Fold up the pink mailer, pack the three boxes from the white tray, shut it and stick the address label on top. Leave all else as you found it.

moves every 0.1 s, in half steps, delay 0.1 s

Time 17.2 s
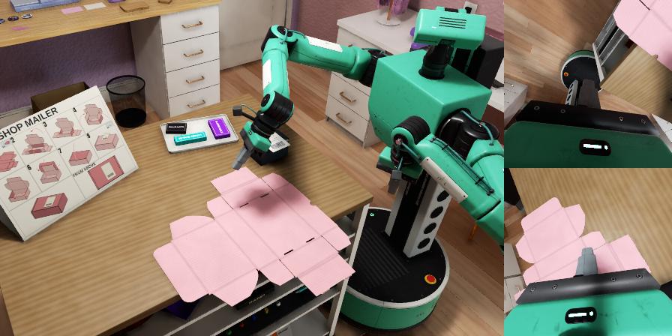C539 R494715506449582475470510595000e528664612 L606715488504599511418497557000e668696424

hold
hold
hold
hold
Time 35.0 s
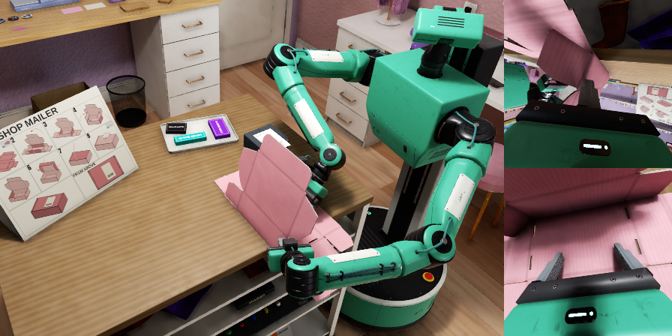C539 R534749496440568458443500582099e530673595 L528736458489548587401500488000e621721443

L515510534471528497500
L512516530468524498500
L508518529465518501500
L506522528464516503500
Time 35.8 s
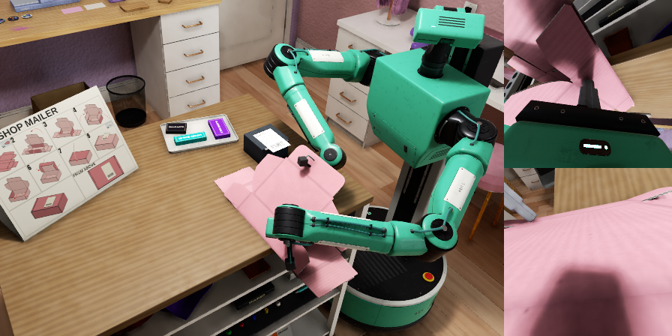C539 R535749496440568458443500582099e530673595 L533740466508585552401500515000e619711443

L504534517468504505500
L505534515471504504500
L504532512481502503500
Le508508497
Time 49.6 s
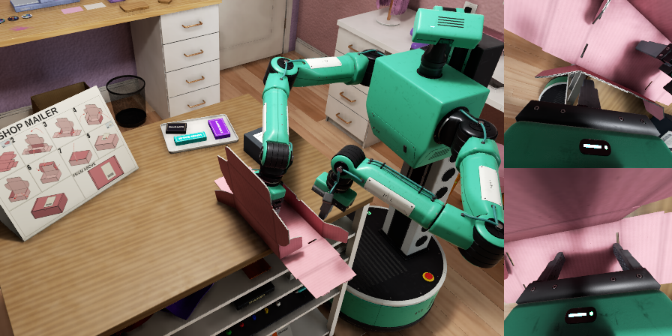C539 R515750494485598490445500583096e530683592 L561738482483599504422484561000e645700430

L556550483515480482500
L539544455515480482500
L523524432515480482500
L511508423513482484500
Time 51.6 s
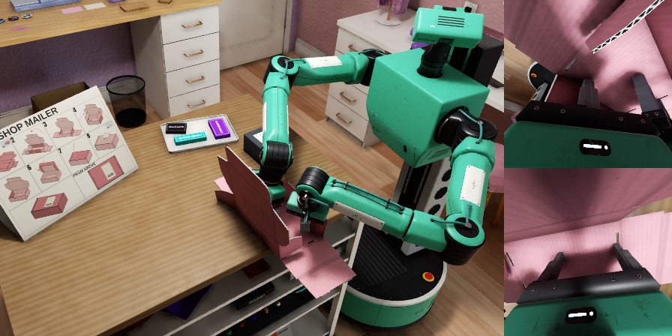C539 R515750494485598490445500583096e530682592 L546747481502598521407494537000e631704435

L496458499505506509500
L483420483509512516500
L483404467509514521500
L493408458509514521500
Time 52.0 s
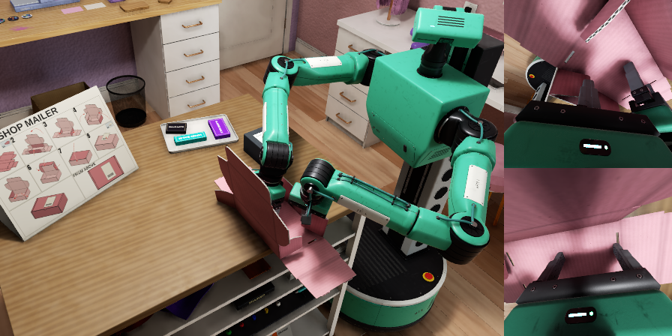C539 R515750494485598490445500583096e530682592 L545736479495597526410485542000e633702434

L513432439509514521500e549480480
L530462419509514521500
L543488407510514519500
L545502406510514519500
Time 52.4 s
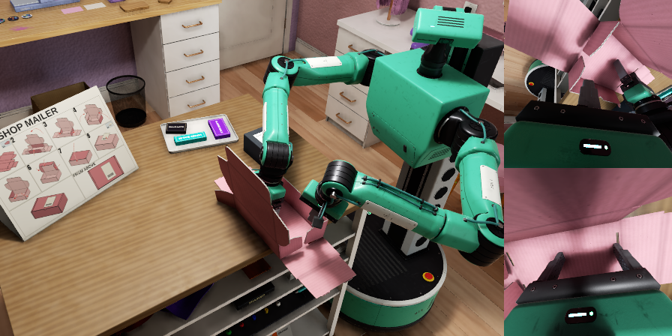C539 R515750494485598490445500583096e530682592 L549724465484593533419468549000e643699430

L547512409507514520500
L546520411507514520500
L546534415509514521500
L544546421509514521500e566516496
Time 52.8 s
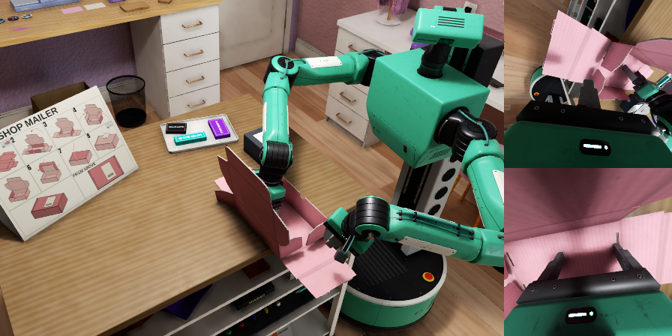C539 R515750494485598490445500583096e530682592 L559727445474587541430454555000e661703427

L540564432509514521500
L534578447509516521500
L524592462508516518500
L513598477508514518500
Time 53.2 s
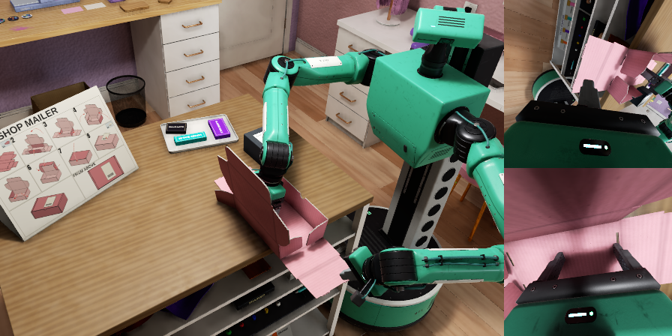C539 R515750494485598490445500583096e530682592 L568742431466579550445440558000e675708427

L501600498509514521500
L493594512507514520500
L492560514504508512500
hold
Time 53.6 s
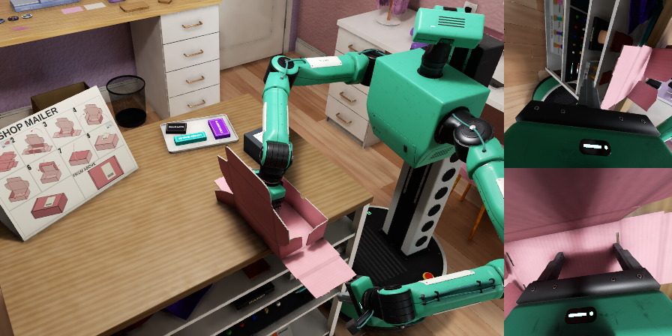C539 R515750494485598490445500583096e530682592 L568762431461571558460430559000e678716428

hold
L499498502
L496500505
L482502525e486498499
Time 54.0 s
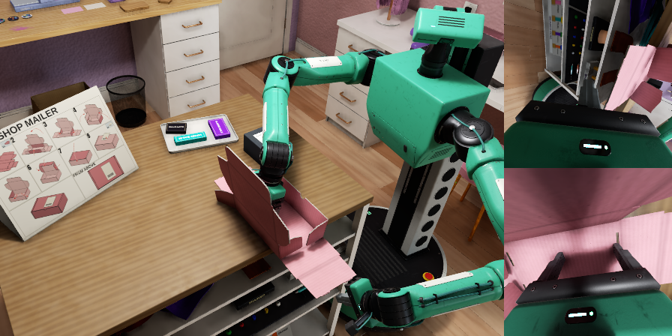C539 R515750494485598490445500583096e530682592 L568763431460571558460430559000e678717428

L471494540
L483454526
L500412500502500501512
L504394495504500501500
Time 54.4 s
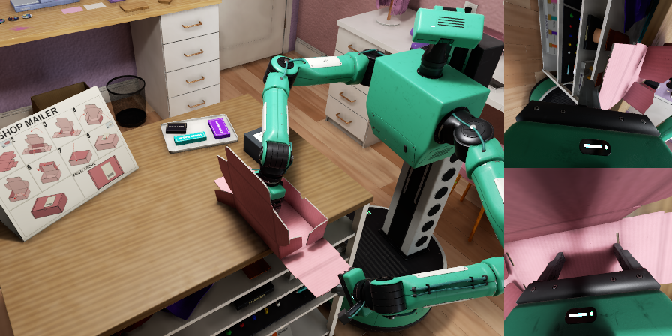C539 R515750494486598490445500583096e530682592 L564757436460571558460430559000e676716428

L494398509505500504536
L484412524509500506500
L475426537512500507529e486490499
L467444551514502508500e475494499
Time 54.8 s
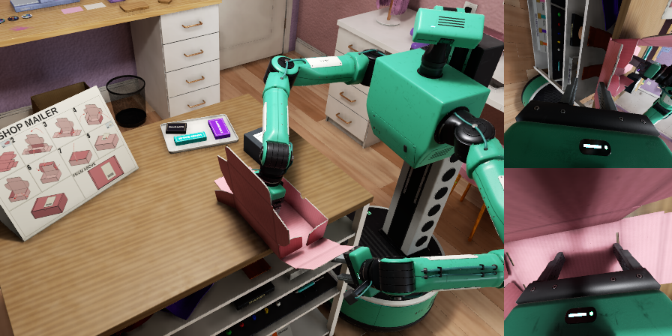C539 R515750494485598490445500583096e530682592 L563737438458567562463425555049e676712427

L459462561510500506512
L453480570505500504500
L451492575500500500497
L452502573493500495500
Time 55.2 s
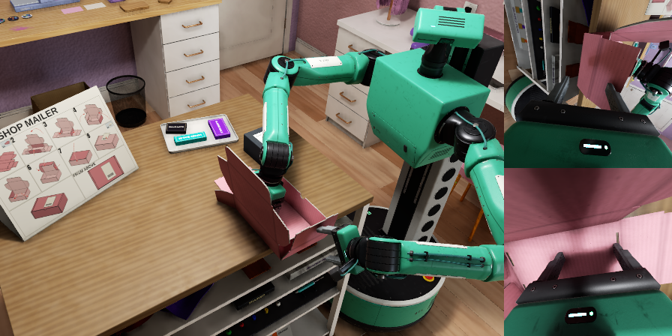C539 R515750494485598490445500583096e530682592 L554729451456561566466421551072e670711427

L456510569488500493491
L461516560485500490500
L468520548481500488495e448488506
L479518531476500484500e453480505
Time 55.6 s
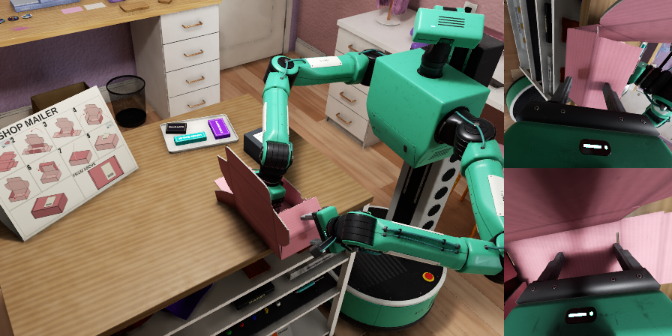C539 R515750494485598490445500583096e530682592 L545731465460569560461428557057e659712428

L490518513471500482500e457476505
L496516505466498482500e459474505
L496518500464496484494e461474506
L494520500463496485500
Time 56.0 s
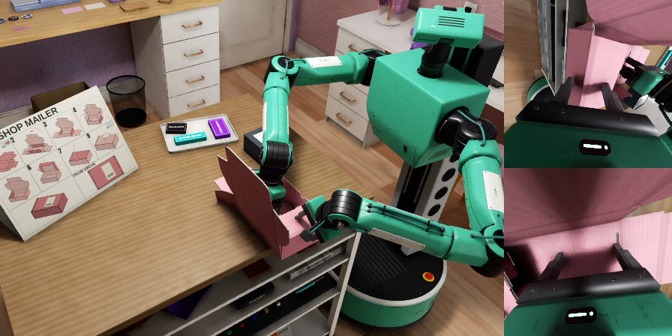C539 R515750494485598490445500583096e530682592 L543734468468585543453447571051e651707429

L493526495462494487493
L491530496459494488500
L488536493459494490493
L488542491456494491494
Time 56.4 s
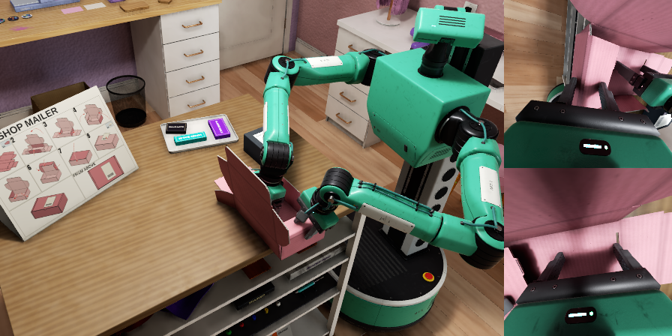C539 R515750494485598490445500583096e530682591 L543735467474595517447471580042e644702430

L485550488455494493491
L483558483455496495493
L482564476456496498487
L477558476461496506500e483500506
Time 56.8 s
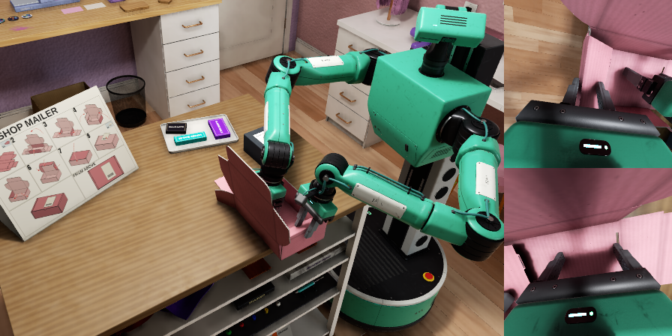C539 R515750495484598489445500583096e530682591 L542739466476597489446496584034e638698432

L488520480469498518479
L492514482483500526500
L489514483493500529490
L491514484495498519490
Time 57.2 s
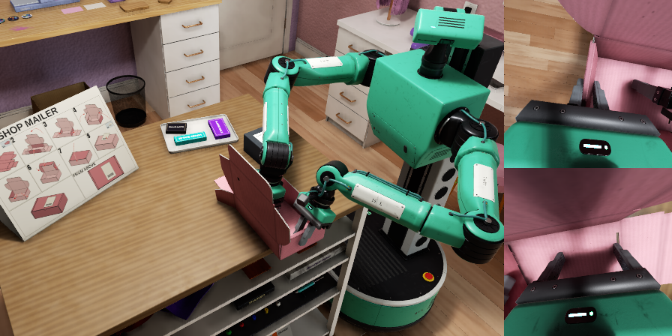C539 R514750495485598490445500583096e530682592 L540742462463589475445501584018e639698431

L492514488495498507492
L491514490496498500493
L491514490496498500493
L492514493497498501494
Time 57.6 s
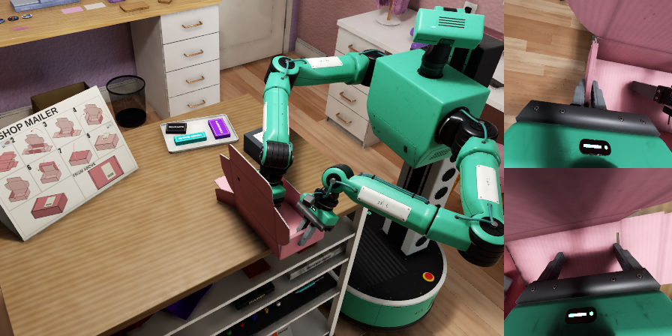C539 R514750495485598490445500584096e530682592 L540742461459587473445499584010e643699430

L491514494497498501495
hold
L490516494497498503497
L487528490487498510500
